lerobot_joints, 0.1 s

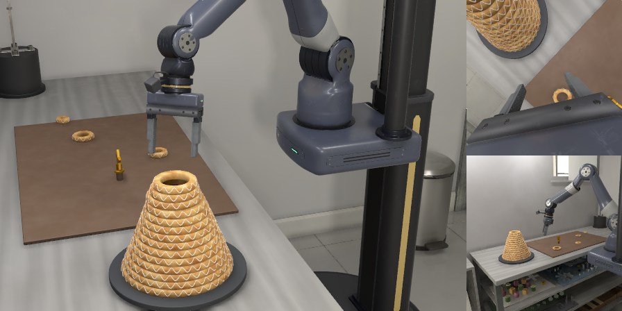R joints -24 37 84 12 47 -43, 520 242 159, 14 23 -96, 86 -50 1, 82. Torso joints 526. Base. Camera 808 1578 725, -28 -88 -39, -95 30 0
{"j1.pos": -23.9, "j2.pos": 36.8, "j3.pos": 83.7, "j4.pos": 12.1, "j5.pos": 47.2, "j6.pos": -43.2, "grip.pos": 75, "t1.pos": 526.5, "forward.pos": 0.0, "left.pos": 0.0, "turn_left.pos": 0.0}

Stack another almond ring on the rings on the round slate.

{"j1.pos": -18.9, "j2.pos": 37.2, "j3.pos": 91.1, "j4.pos": 14.9, "j5.pos": 40.8, "j6.pos": -51.4, "grip.pos": 75, "t1.pos": 526.5, "forward.pos": 0.0, "left.pos": -0.3, "turn_left.pos": 0.0}
